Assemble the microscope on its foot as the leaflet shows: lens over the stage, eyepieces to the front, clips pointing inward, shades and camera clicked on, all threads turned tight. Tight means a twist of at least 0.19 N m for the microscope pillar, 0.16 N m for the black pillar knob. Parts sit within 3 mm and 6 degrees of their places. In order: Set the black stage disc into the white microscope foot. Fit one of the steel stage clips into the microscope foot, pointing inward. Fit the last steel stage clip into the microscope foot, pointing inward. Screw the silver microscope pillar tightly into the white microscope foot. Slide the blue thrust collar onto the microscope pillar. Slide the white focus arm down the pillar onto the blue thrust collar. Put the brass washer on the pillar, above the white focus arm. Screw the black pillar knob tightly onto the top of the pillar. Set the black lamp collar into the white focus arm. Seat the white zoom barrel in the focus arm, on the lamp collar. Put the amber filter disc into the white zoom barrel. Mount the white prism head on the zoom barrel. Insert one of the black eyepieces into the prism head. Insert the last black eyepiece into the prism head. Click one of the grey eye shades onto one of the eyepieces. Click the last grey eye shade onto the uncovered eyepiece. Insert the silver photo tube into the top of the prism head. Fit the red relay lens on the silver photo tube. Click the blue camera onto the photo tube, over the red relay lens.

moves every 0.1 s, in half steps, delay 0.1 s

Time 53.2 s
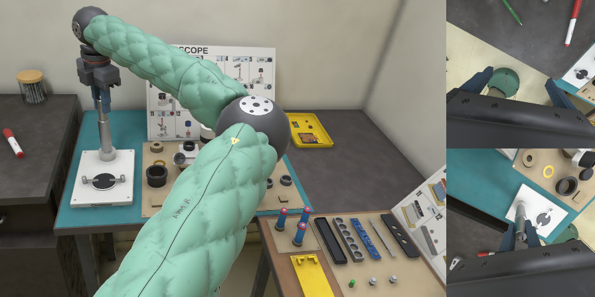C536 R435627460500600500573500432021e521575366 L357609401500600500590500543110e249589347

R501498498500612500500
R501498498500612500500e487502505
R500498498500602500500
R500498498500562500500
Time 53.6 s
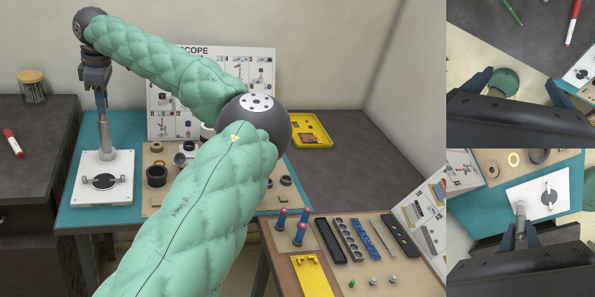C536 R435627459500600500499500400021e521573366 L357609401500600500590500543110e249589347

R500498498500524500500
hold
hold
R500500498500500500510
R500500500500500500509
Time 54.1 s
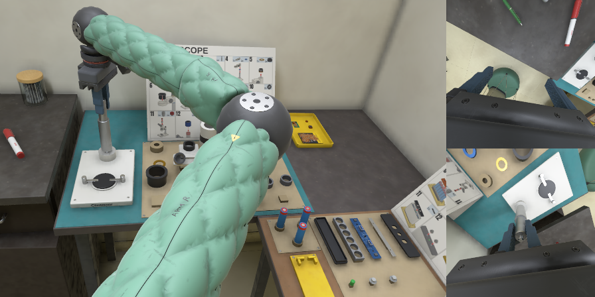C536 R435627459500600500480500402021e522573366 L357609402500600500590500543110e249589347

hold
R500498498
R501496496500494500500e487504505
R501494496500456500500e483508508
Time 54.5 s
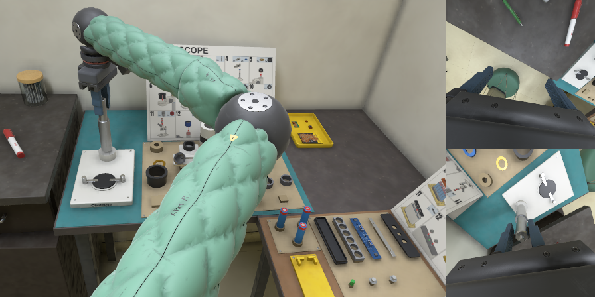C536 R435628460500600500480500402030e521573366 L357609402500600500590500543110e249589347

R501494498500416500500
R502498500500398500500e482518511
R500498500500394500500
R500496498500394500500e485516508
